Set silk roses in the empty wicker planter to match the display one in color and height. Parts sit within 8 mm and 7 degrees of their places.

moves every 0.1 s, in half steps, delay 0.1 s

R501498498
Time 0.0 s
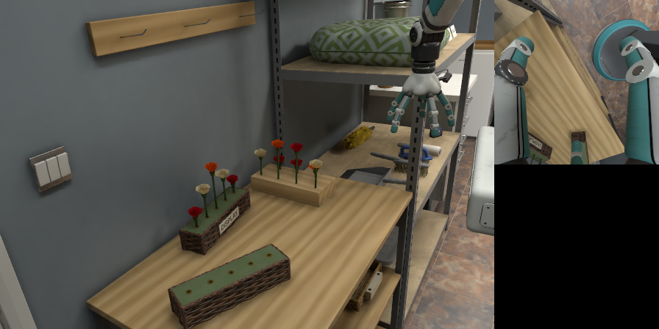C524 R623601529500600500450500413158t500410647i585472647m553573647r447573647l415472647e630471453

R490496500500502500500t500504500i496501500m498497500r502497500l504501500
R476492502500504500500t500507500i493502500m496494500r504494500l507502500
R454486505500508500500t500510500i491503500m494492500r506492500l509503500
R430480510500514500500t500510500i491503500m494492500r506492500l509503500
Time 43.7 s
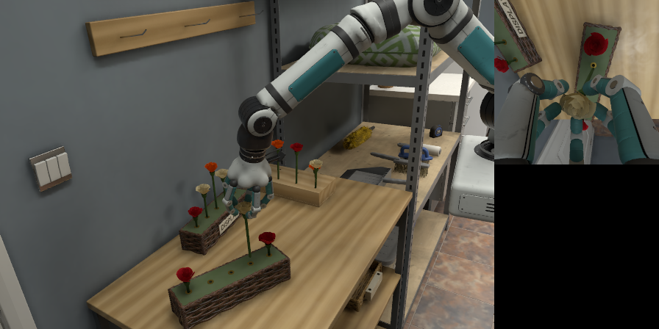C524 R493626465482597518473513404043t500470647i526491646m517522646r482524646l472491647e593513463

R503526502
R504526501
R503526500
R504524498502500501500
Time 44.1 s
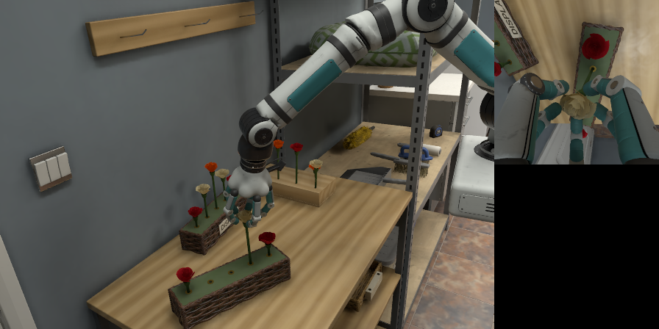C524 R493632465482597518473513404043t500470646i526492645m516523646r482524646l472491647e590515463

R506530499
R507536498502498501500
R504530498
R503518500500500503500
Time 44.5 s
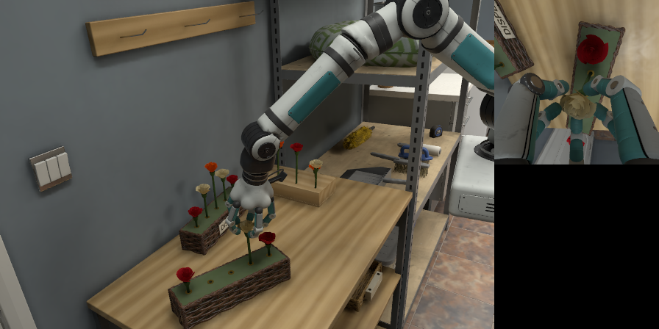C524 R494640464481596519474514404043t500470646i526492645m516523646r482524646l472491647e588518462

R503508500
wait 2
R503498502t500506498i495500499m498496499r504493497l509502497
Rt500504499i496500499m498497499r503495498l507502498
Rt500502499i499500499m499499499r501498499l502501499
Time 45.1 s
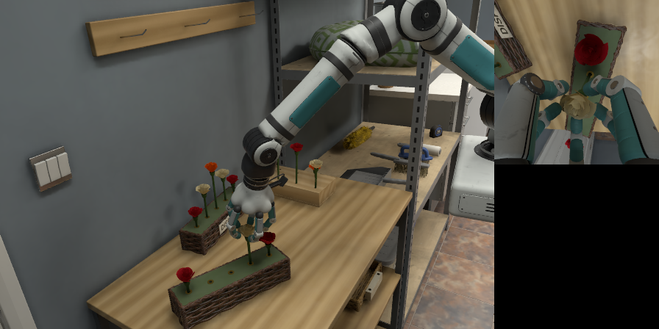C524 R494642464480596519474514404043t500471646i526492645m516523646r482524646l472491647e587519462

R502500501t500500499i500501500m500501500r499500500l499500500
Ri501500500r499501500
R503494500t500499500m501501500l499500500
R504480501t500499500i501499500m501501500r499501500l499499500
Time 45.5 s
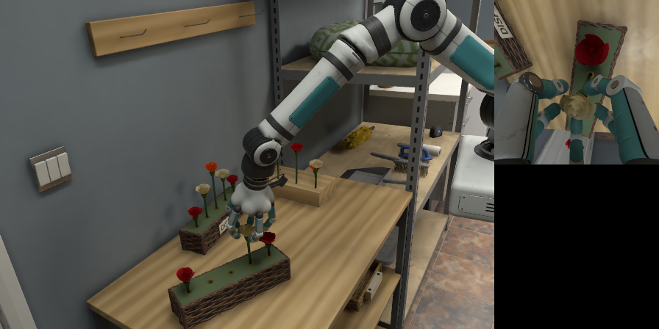C524 R493642464480596519474514404045t500469646i527492646m517524646r481526647l470491647e587519462

R504464501t500497500i503499500m502503500r498502500l497499500
R510454507t500493500i507497500m504506500r496505500l493497500
R521454516501498498500i508497501m505506501r497505500l494498500
R539468539500496497500
